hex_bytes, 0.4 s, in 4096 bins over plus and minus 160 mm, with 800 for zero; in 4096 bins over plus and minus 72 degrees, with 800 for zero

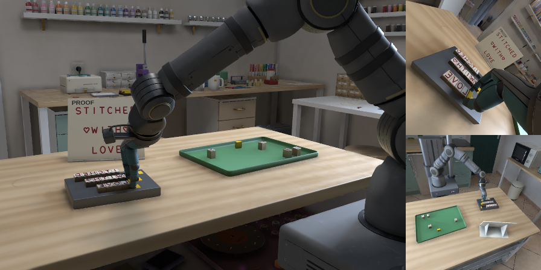R -142 272 766, -1 100 3, -43 -3 90, 8, tips 13 25 104, 13 52 106, 6 37 53. Base. Camera 307, 0 22 97, 100 -1 0

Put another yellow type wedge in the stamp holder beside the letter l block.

7F98067A1800800800D927F779E8107F8859810800800800800800800
